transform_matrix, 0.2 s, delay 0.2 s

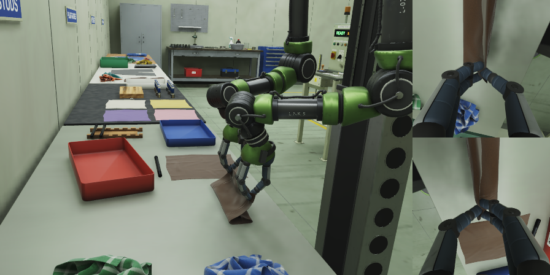R 290 -105 898, 14 0 -99, 99 -1 14, 0, tips 0 -7 145, 12 4 147, -12 5 147. L 291 91 898, 14 0 -99, -99 0 -14, 0, tips 0 6 145, 12 -4 147, -12 -4 147. Base. Camera 609 937 1316, -21 -93 -29, -98 21 4
right matrix: 0.007 0.990 0.144 0.290 1.000 -0.007 -0.001 -0.105 0.000 0.144 -0.990 0.898; gripper: 0.000; thumb: 0.000 -0.007 0.145; index: 0.012 0.004 0.147; middle: -0.012 0.005 0.147
left matrix: -0.002 -0.990 0.139 0.291 -1.000 0.002 0.000 0.091 0.000 -0.139 -0.990 0.898; gripper: 0.000; thumb: 0.000 0.006 0.145; index: 0.012 -0.004 0.147; middle: -0.012 -0.004 0.147
base: 0.000 0.000 0.000

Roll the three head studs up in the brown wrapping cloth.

right matrix: 0.007 0.996 0.090 0.258 1.000 -0.006 -0.002 -0.104 -0.001 0.090 -0.996 0.883; thumb: 0.000 0.016 0.132; index: 0.012 -0.016 0.137; middle: -0.012 -0.013 0.138
left matrix: -0.002 -0.996 0.084 0.259 -1.000 0.003 0.002 0.092 -0.003 -0.084 -0.996 0.883; thumb: 0.000 -0.016 0.133; index: 0.012 0.015 0.137; middle: -0.012 0.013 0.138
